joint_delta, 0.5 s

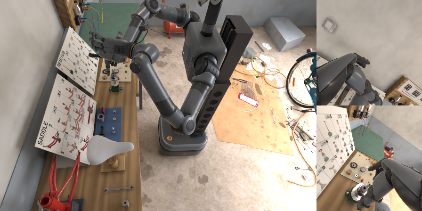R joints 116 17 -109 72 113 -99 164, 594 1 997, 10 1 -100, -11 -99 -2, 65, tips 17 -8 123, 29 101 125, 6 46 89, -13 43 89. L joints 32 58 15 115 -105 57 -96, 548 169 1321, 39 -91 -16, -92 -38 -8, 96, tips 17 13 122, 29 -106 123, 6 -107 125, -18 -107 121. Torso joints 620. Base. Camera 404 876 1754, -9 -60 -79, -100 6 7

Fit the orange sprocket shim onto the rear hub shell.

R501503500506501501503503t500501499i500500499m500497486r500497477 B500500500
